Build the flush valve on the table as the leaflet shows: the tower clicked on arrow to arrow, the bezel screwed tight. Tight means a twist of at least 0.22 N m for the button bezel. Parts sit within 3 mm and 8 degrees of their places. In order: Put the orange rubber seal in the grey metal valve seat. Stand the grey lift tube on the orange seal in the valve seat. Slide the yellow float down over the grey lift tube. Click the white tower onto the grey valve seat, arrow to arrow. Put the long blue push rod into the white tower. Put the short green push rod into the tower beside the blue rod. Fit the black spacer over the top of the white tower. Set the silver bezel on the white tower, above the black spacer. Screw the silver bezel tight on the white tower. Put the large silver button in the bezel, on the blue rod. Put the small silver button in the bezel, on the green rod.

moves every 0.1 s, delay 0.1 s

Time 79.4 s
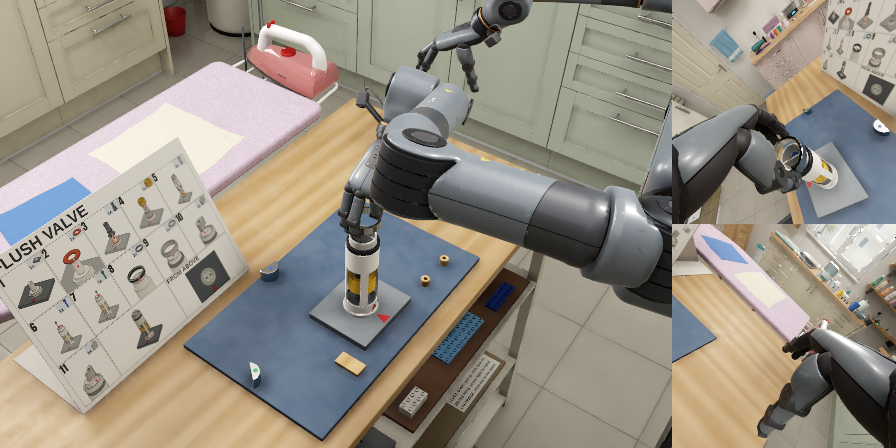C542 R557708587500600500411500545096t517487622i529606623m506607625r482607621e665650561 L510710480499600500554501584053t517488624i527418625m506418625r486457557e521634417

L500501499500499500500
hold
Lt500492500
Lt501491500i500505500
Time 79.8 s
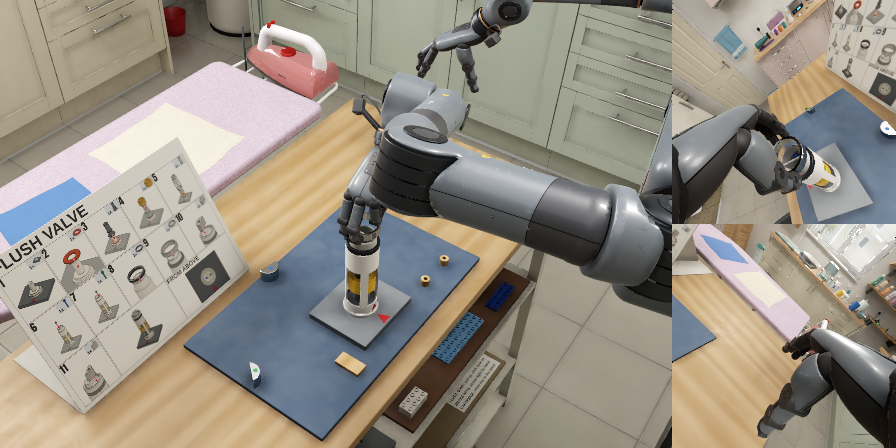C542 R557708587500600500411500545096t517487622i529606623m506607625r482607621e665650561 L509711479498600499552501585053t517488623i527418625m506419624r486458557e521633417

L500504500e501498502
L500509500t501490499e502497505
L500510500t500489499i500505499m500505499e502497504
L500509500i500506499e502497505
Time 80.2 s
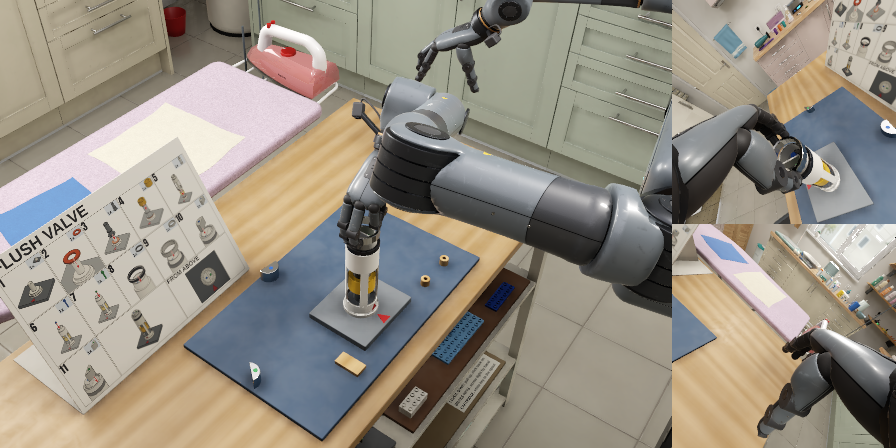C542 R557708587500600500411500546096t517487622i529606623m506607625r482607621e665650561 L509714479498600499552502585053t517488624i527418625m506419624r486458557e522633418

L500505500e501499503
Lt501491500i500505500e501498502
Lt501492500i500504500m500504500
Lt501493500
